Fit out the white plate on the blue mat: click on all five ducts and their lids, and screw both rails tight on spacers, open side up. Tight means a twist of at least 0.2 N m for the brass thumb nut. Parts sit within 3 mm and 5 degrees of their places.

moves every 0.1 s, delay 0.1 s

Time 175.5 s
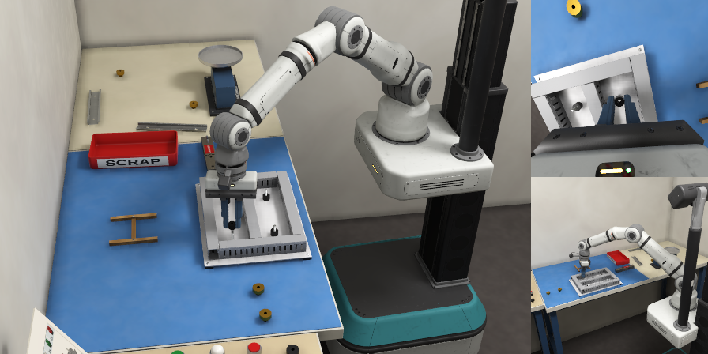C535 R483764582500599485400500503017e544677655

R500505500
R500506500
R500506500
R500505500
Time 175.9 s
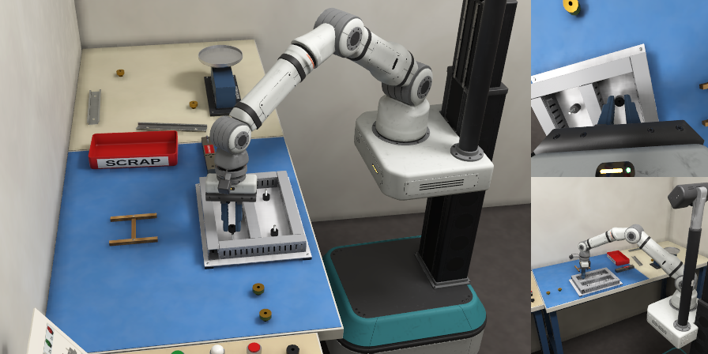C535 R483767582500599485400500503017e543678654

R500505500
R501506500
R501506500
R500505500
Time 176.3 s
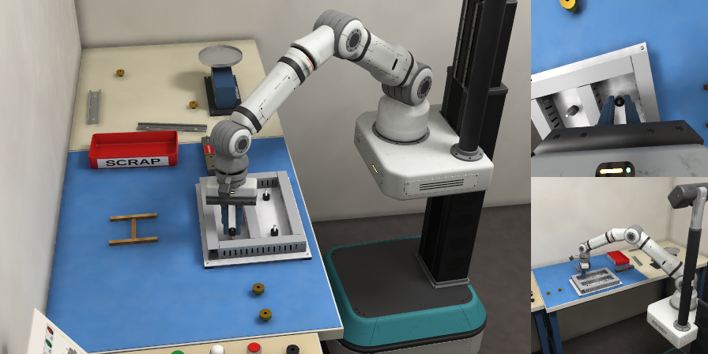C535 R483769582500599485400500503017e543678654

R500505501
R500505501
R500504500
R500503500
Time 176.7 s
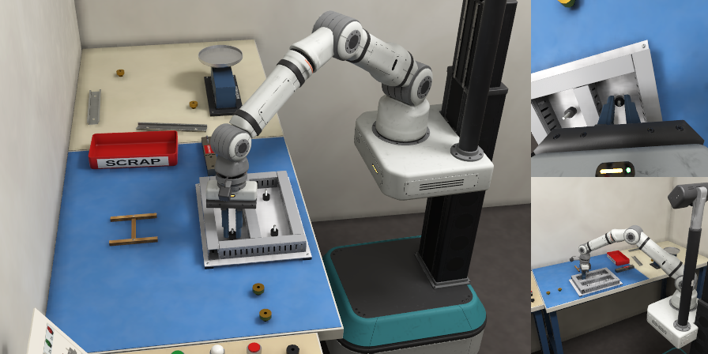C535 R483771582500599485400500503017e543679654

hold
hold
R500500500500500500510
R500500500500500500508
hold
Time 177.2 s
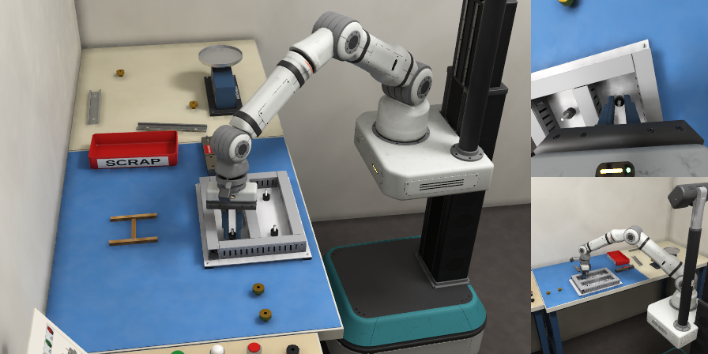C535 R483772582500599485400500503017e542679653

hold
hold
hold
R500483500
R500467501
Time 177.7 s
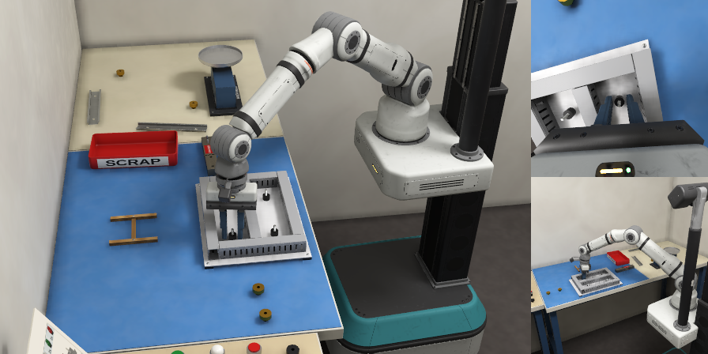C535 R483770582500599485400500503025e543679654

R498459507501503500500
R495463517502506499526
R488469534502511498500
R483476551502515498500
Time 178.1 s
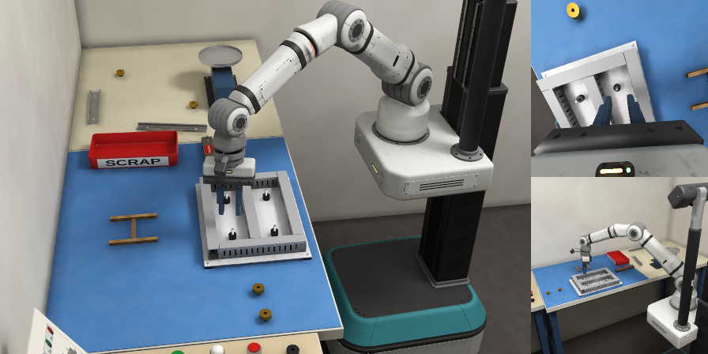C535 R481755587500599487400501510032e545674657

R479483559502518498500
R479488561502520498500
R479492562502522498500
R479494562502523498500
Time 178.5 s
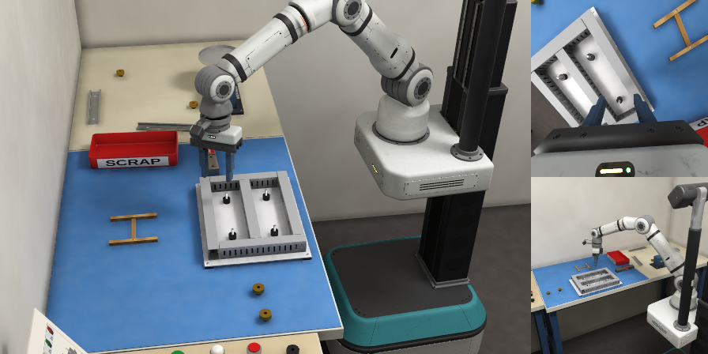C535 R472749612499599489407503537051e544665670

R479497562502524498500
R479499562502525498500
R479500562502525498500
R478501562502525498500
